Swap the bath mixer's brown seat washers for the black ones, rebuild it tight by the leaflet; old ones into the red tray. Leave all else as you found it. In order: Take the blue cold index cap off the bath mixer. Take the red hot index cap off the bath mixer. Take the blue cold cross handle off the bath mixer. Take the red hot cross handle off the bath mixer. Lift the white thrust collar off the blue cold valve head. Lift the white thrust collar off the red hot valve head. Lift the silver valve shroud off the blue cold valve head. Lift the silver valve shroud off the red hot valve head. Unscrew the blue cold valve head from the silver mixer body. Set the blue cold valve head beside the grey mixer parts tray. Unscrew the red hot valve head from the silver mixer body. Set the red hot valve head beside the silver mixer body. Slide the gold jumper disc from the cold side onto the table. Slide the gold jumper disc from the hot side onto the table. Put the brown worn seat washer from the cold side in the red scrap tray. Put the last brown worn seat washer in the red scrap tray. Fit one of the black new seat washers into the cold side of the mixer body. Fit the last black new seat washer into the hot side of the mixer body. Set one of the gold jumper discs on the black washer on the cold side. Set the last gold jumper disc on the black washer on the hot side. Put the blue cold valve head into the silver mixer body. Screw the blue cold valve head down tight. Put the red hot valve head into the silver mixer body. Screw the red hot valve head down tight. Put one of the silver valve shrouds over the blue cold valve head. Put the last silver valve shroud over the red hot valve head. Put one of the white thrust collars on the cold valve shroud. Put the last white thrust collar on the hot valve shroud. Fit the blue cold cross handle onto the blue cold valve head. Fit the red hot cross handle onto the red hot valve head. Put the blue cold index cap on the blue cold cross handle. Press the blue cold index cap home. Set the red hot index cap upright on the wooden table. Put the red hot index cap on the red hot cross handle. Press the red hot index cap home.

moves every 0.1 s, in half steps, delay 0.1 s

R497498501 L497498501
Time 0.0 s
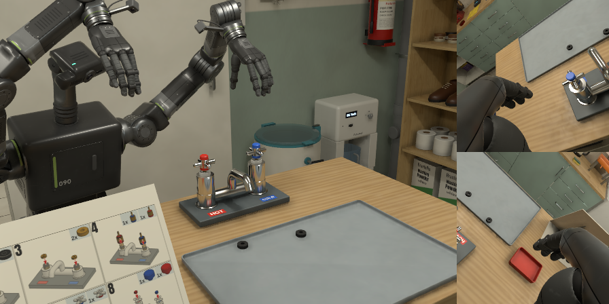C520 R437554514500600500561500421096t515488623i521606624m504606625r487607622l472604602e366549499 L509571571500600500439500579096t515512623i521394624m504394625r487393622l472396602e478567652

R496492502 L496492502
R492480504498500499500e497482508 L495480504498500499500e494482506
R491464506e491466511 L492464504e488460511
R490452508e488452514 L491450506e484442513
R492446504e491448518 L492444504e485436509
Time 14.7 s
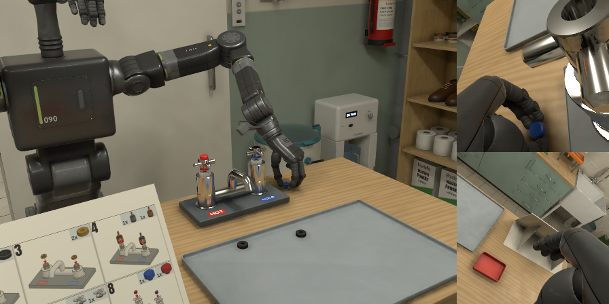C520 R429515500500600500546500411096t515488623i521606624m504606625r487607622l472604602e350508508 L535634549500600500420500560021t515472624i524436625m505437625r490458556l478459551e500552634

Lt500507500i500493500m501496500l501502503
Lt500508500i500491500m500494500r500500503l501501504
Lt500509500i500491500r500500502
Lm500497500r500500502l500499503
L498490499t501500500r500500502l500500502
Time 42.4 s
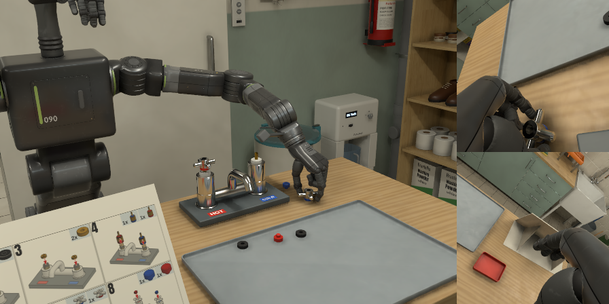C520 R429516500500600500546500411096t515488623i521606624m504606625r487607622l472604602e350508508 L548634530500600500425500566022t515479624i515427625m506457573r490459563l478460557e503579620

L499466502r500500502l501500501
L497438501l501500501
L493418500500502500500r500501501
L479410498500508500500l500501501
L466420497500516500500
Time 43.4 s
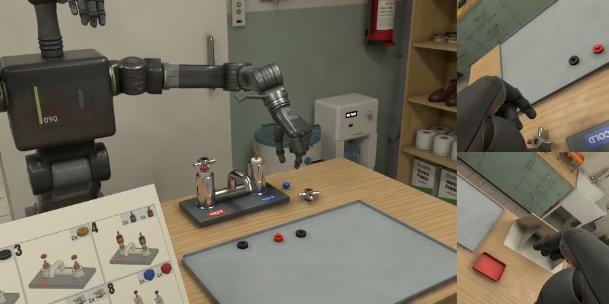C520 R429516500500600500546500411096t515488623i521606624m504606625r487607622l472604602e350508508 L531608527501600500447501585022t515479624i515427625m506457574r490460566l478461560e503572624

L421478489500536500500
L424478488499536502500
L424480488499536502500
L421478489500538500500
L421478489500538500500
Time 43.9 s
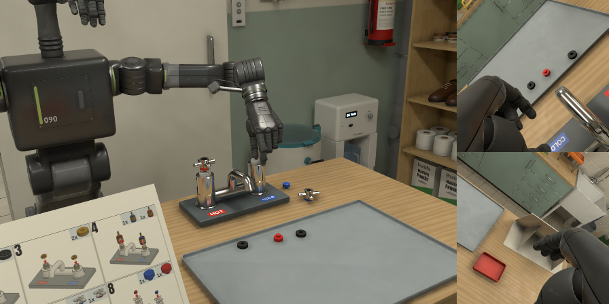C520 R429515500500600500546500411096t515488623i521606624m504606625r487607622l472604602e350508508 L513604524500600500474501597022t515479624i515427625m506457574r490460566l478461560e503572624

L421478489502538501500
L424480488502536501500
L424478488499536502500
L422478487499538502500
L427480491500536500500
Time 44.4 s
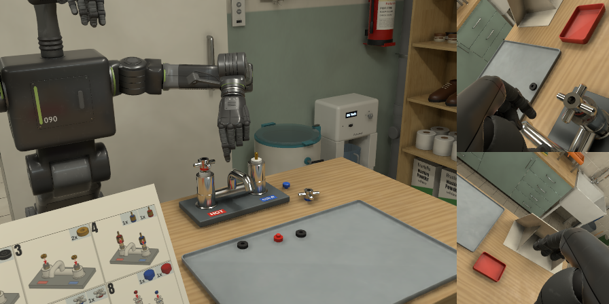C520 R429516500500600500546500411096t515488623i521606624m504606625r487607622l472604602e350508508 L494599520500600500508500600022t515479624i515427625m506457574r490460566l478461560e504572619

L434482491500530500500
L449486493500522500500e502494479
L466490497500516500500
L484494499
L493496500
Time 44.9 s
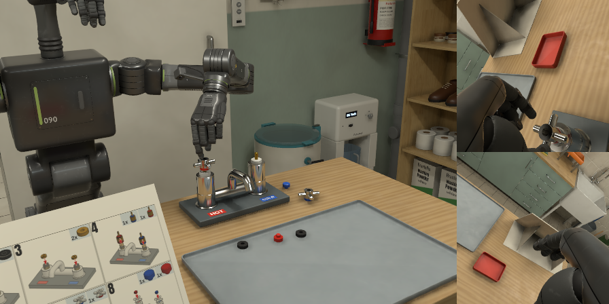C520 R429516499500600500546500411096t515488623i521606624m504606625r487607622l472604602e350508508 L481596518501600500529500596022t515479624i515427625m506457574r490460566l478461560e505572613

hold
hold
L497504501500498500500
L497514501502496501500
L497526501502494501500
L497534501
